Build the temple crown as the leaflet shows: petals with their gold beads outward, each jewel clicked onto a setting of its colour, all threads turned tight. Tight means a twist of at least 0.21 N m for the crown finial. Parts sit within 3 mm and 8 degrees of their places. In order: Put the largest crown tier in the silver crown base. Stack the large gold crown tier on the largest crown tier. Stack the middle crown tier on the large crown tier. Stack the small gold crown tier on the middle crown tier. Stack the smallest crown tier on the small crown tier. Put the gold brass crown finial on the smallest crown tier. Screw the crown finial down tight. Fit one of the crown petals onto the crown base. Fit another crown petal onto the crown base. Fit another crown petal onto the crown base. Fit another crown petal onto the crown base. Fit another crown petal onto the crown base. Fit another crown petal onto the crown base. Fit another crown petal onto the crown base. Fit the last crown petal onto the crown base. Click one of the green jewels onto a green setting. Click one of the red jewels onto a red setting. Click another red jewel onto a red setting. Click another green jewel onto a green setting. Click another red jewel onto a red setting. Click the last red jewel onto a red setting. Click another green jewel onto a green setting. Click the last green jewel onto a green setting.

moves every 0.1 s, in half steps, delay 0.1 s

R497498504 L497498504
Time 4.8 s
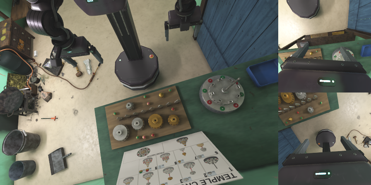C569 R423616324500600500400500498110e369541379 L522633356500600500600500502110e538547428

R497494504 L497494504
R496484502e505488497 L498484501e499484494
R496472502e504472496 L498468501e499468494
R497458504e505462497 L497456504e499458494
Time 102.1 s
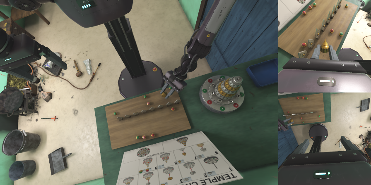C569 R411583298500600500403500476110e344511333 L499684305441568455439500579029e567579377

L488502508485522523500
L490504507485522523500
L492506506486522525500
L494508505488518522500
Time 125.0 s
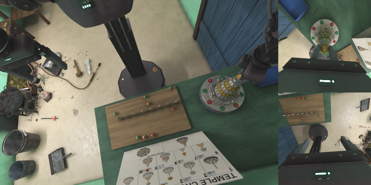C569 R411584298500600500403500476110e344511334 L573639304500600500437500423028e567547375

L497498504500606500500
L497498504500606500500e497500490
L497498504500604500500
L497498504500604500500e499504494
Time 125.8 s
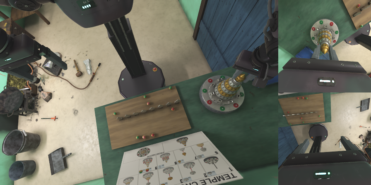C569 R411583298500600500403500476110e344511334 L573639304500600500425500566028e567546375

L497498504500598500500
L497498504500586500500
L497498504500560500500
L499498503500528500500
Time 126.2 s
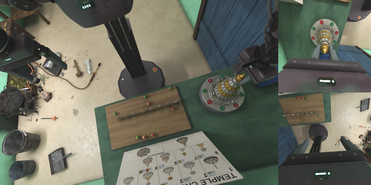C569 R411583298500600500403500476110e344511334 L573639304500600500483500599028e567545375

hold
hold
L499498503500500500510
L499498503500500500509
hold
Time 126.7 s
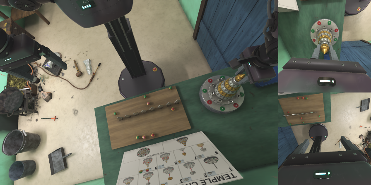C569 R410583298500600500403500476110e344511334 L573639304500600500490500600028e567545375

hold
hold
hold
L496498502500494500500
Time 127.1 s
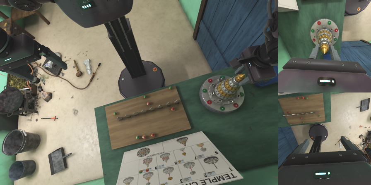C569 R411583298500600500403500476110e344511334 L573639304500600500490500600037e567545375

L496498502500468500500
L496496502500440500500
L496498502500416500500
L496498502500400500500
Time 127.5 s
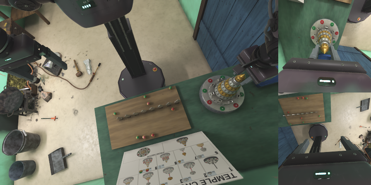C569 R411583298500600500403500476110e344511334 L573639304500600500451500587037e567547375

L497498504500396500500e500506496
L499498503499396498500
L498498501500396500500
L496498502500394500500
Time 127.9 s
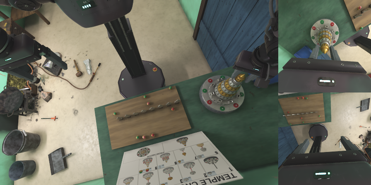C569 R411583298500600500403500476110e344511334 L573639304500600500404500526037e568549376

L496496502500394500500
L496498502500394500500e499504494
L496498502500394500500
L498496501500396500500
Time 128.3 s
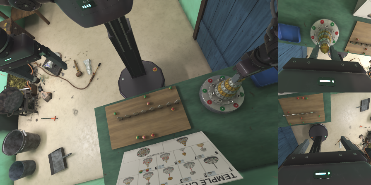C569 R411583298500600500403500476110e344511333 L572639304500600500414500449037e568551376

L499498503500396500500
L497498504500394500500
L497498504500394500500e497500490
L498498501500394500500e495488491
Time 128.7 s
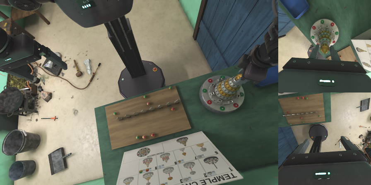C569 R411583298500600500403500476110e344511333 L573639305500600500477500403037e568553376

L497498499500394500500
L496498502502396499500
L497498504502396499500e499504494
L497498504500394500500e498492496
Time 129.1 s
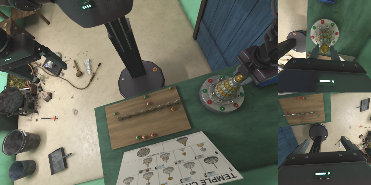C569 R411583298500600500403500476110e344511334 L573639304500600500553500415037e568553376

L497498504500394500500
L496498502500396500500
L498498501500394500500e498500492
L498498501500394500500e497490495
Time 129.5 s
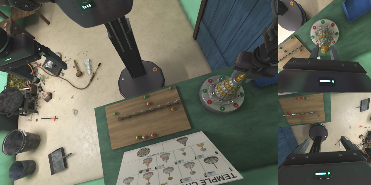C569 R411583298500600500403500476110e344511333 L573639304500600500598500480037e568552376

L498496501500396500500
L497498504500396500500
L497498504500394500500e498500492
L497498504500396500500
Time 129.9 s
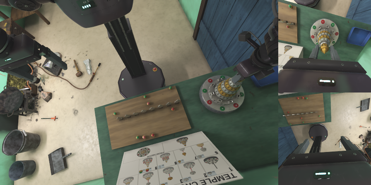C569 R411583298500600500403500476110e344511333 L573639305500600500583500556037e568552376

L496496502499408498500e497494495
L496500502500426500500
L497496499500458500500
L498498501500484500500
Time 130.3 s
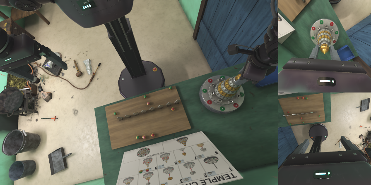C569 R411583298500600500403500476110e344511334 L573639304500600500542500591037e568552376

hold
L497498504500500500463
hold
hold
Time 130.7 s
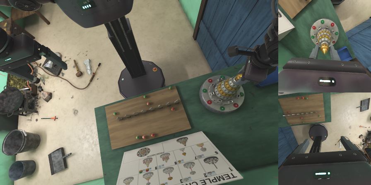C569 R411583298500600500403500476110e344511334 L573639304500600500541500591035e568552376

hold
hold
hold
L497498504500506500500
L497498504500532500500
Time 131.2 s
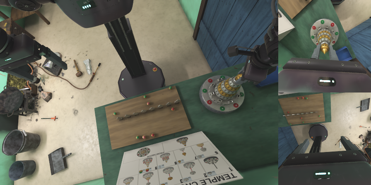C569 R411583298500600500403500476110e344511334 L573639304500600500541500591029e568552376

L497498504500562500500
L497498504500584500500
L497498504500598500500e497490495
L496498502500604500500
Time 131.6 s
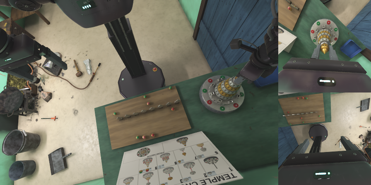C569 R411583298500600500403500476110e344511334 L573639304500600500580500560029e568551376

L496498502500606500500
L496498502500606500500e496488493
L496498502500606500500
L496498502500606500500
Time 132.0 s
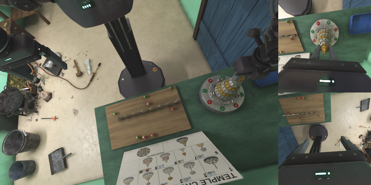C569 R411583298500600500403500476110e344511333 L573639304500600500599500484029e568549375

L497498504500606500500e495488489
L497498504500604500500
L497498504500604500500
L496498502500606500500
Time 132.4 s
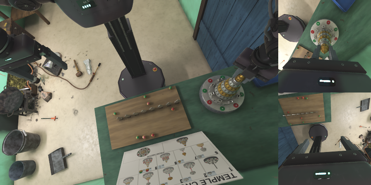C569 R411583298500600500403500476110e344511334 L573639304500600500558500418029e567547375

L496498502500606500500
L497498504500606500500
L497498504500606500500
L497498504500604500500e499504494
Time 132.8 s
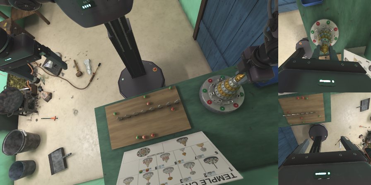C569 R411583298500600500403500476110e344511334 L573639304500600500481500402029e567546375

L497498504500604500500
L497498504500606500500
L497498504500606500500e498502492
L497498504500604500500
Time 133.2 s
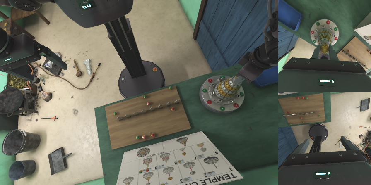C569 R411583298500600500403500476110e344511334 L573639304500600500416500445029e567546375

L497498504500606500500
L497498504500606500500e498502492
L497498504500606500500
L497498504500606500500
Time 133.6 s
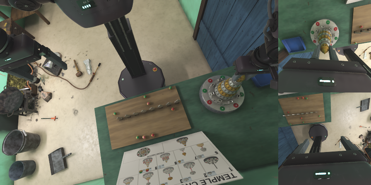C569 R411583298500600500403500476110e344511334 L573639304500600500402500522029e567546375

L497498504500604500500e498502492
L497498504500604500500
L497498504500604500500
L497498504500592500500
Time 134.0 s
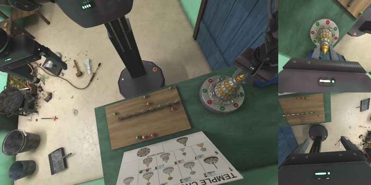C569 R411583298500600500403500476110e344511334 L573639304500600500447500585029e567546375

L497498504500576500500
L497498504500544500500
hold
L497498504500502500500
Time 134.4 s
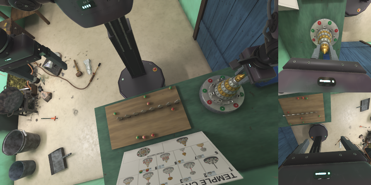C569 R411583298500600500403500476110e344511334 L573639304500600500490500599029e567545375

hold
L497498504500500500510
L497498504500500500508
hold
hold
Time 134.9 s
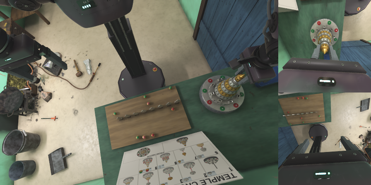C569 R411583298500600500403500476110e344511334 L573639305500600500491500600039e567545375

L498498501499494498500
L498498501499468498500
L498498501500438500500
L498498501500414500500
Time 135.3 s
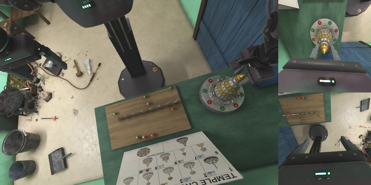C569 R411583298500600500403500476110e344511334 L573639305500600500474500597037e567546375

L498496501500402500500e500506496
L496498502500396500500
L496498502500396500500
L497498504500396500500
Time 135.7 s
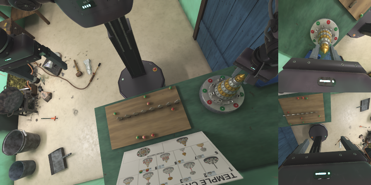C569 R411583298500600500403500476110e344511333 L573639304500600500415500553037e567548375

L497498504499394498500e500506496
L498498501499394498500
L498496501500396500500
L496498502500396500500
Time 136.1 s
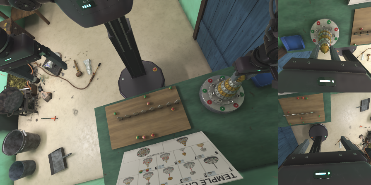C569 R411583298500600500403500476110e344511333 L573639304500600500403500477037e568550375

L496498502500394500500
L497498504500394500500e499506494
L499498503500394500500
L498498501499396498500
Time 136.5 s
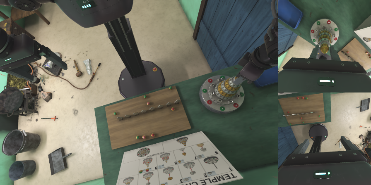C569 R411583298500600500403500476110e344511333 L573639304500600500449500414037e568552376

L497498504500396500500e498500492
L496498502500394500500e496488493
L498498501500394500500
L496498502500394500500
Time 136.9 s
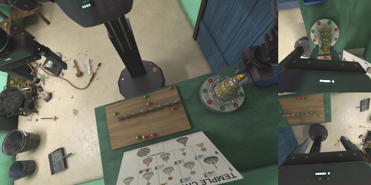C569 R411584298500600500403500476110e344511333 L573640304500600500526500403037e568552376

L497498504500394500500e498502492
L497498504500396500500
L498496501500396500500e497498490
L496498502500394500500
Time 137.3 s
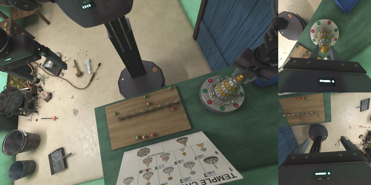C569 R411583298500600500403500476110e344511334 L573639304500600500587500451037e568553376

L496496500500394500500e496496488
L497500504500396500500
L498498501500396500500e498502492
L497498504500394500500
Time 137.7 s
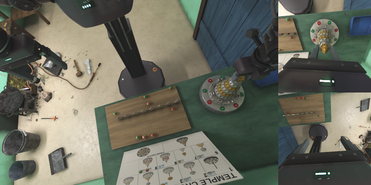C569 R411583298500600500403500476110e344511333 L573640304500600500596500528037e568553376

L498496501500396500500
L497498504500408500500e498504492
L497498504500426500500
L496498502500456500500
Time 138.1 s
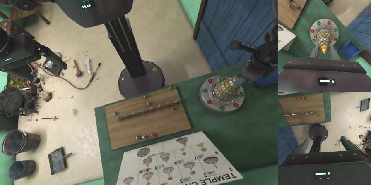C569 R411583298500600500403500476110e344511333 L573639304500600500553500585037e569554376

hold
hold
L496498502500502500463
hold
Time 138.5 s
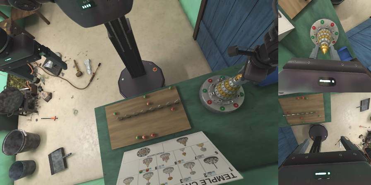C569 R411583298500600500403500476110e344511333 L573639304500600500541500591037e569554376

hold
hold
hold
hold
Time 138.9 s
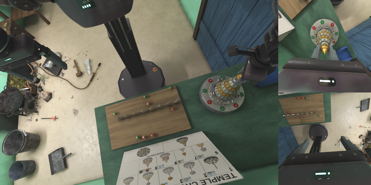C569 R411583298500600500403500476110e344511333 L573639304500600500542500591029e569554376

L499498503499504498500
L499498503499530498500
L499498503500562500500
L499498503500584500500e497490495
L498498501500598500500
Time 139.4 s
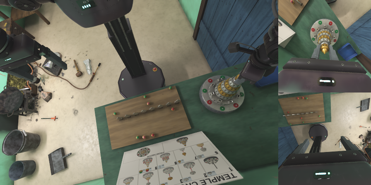C569 R410583298500600500403500476110e344511334 L573639304500600500568500573029e568553376

L498498501500604500500
L498498501500606500500
L498498501500606500500e496488493
L496498502500606500500
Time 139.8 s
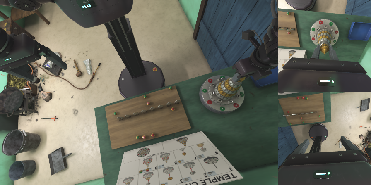C569 R411583298500600500403500476110e344511334 L573639304500600500600500503029e568552376

L496498502500604500500
L496498502500604500500e496488493
L496498502500606500500
L496498502500606500500
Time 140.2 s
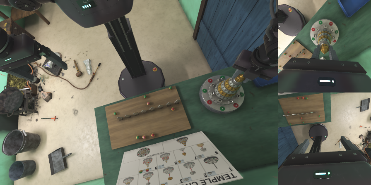C569 R411583298500600500403500476110e344511333 L573639304500600500572500431029e568549375

L496498502500606500500
L496498502500606500500e495488489
L496498502500604500500
L496498502500606500500
